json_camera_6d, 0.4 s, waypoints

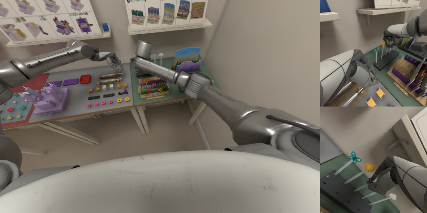R -89 -350 778, 19 20 96, -26 -93 25, 3, tips 16 37 135, 17 65 135, 7 47 80, -11 43 71. L -262 -248 705, 49 60 63, -23 79 -56, 4, tips 16 -36 135, 17 -65 135, 7 -47 80, -11 -44 71. Base. Camera 620, 0 -50 -86
{"right": {"position": [-0.089, -0.350, 0.778], "rotation": [-0.946, 0.300, 0.125, -0.263, -0.933, 0.248], "gripper": 0.003, "thumb": [0.016, 0.037, 0.135], "index": [0.017, 0.065, 0.135], "middle": [0.007, 0.047, 0.080], "ring": [-0.011, 0.043, 0.071]}, "left": {"position": [-0.262, -0.248, 0.705], "rotation": [0.839, -0.129, -0.529, -0.234, 0.792, -0.564], "gripper": 0.004, "thumb": [0.016, -0.036, 0.135], "index": [0.017, -0.065, 0.135], "middle": [0.007, -0.047, 0.080], "ring": [-0.011, -0.044, 0.071]}, "base": [0.000, 0.000, 0.000]}

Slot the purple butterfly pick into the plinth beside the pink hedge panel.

{"right": {"position": [-0.089, -0.350, 0.779], "rotation": [-0.946, 0.299, 0.125, -0.262, -0.933, 0.246], "gripper": 0.000, "thumb": [0.017, 0.043, 0.135], "index": [0.017, 0.061, 0.136], "middle": [0.007, 0.047, 0.080], "ring": [-0.011, 0.044, 0.071]}, "left": {"position": [-0.262, -0.248, 0.705], "rotation": [0.838, -0.129, -0.530, -0.234, 0.792, -0.564], "gripper": 0.003, "thumb": [0.016, -0.036, 0.135], "index": [0.017, -0.065, 0.135], "middle": [0.007, -0.047, 0.080], "ring": [-0.011, -0.044, 0.071]}, "base": [0.000, 0.000, 0.000]}
